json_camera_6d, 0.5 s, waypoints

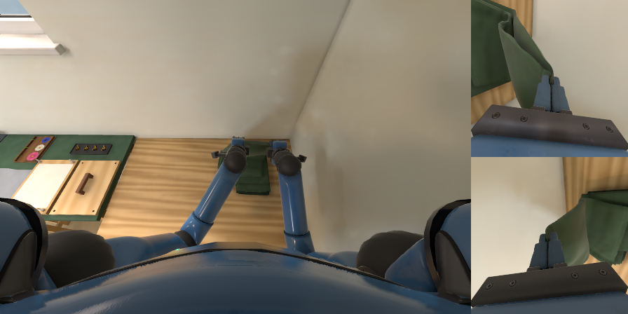R 168 -56 749, -3 -38 92, 1 92 38, 6. L 16 -68 757, 7 -38 92, 5 -92 -39, 6. Base. Head 0 57. Camera 1755, 0 -54 -84
{"right": {"position": [0.168, -0.056, 0.749], "rotation": [0.999, -0.025, 0.022, 0.015, 0.924, 0.382], "gripper": 0.006}, "left": {"position": [0.016, -0.068, 0.757], "rotation": [-0.996, -0.072, 0.051, 0.046, -0.921, -0.387], "gripper": 0.006}, "base": [0.000, 0.000, 0.000], "head": [0.002, 1.001]}

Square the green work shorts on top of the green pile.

{"right": {"position": [0.169, -0.133, 0.636], "rotation": [1.000, -0.024, 0.014, 0.017, 0.927, 0.375], "gripper": 0.003}, "left": {"position": [0.015, -0.144, 0.642], "rotation": [-0.997, -0.067, 0.038, 0.048, -0.924, -0.380], "gripper": 0.004}, "base": [0.000, 0.000, 0.000], "head": [0.003, 1.001]}
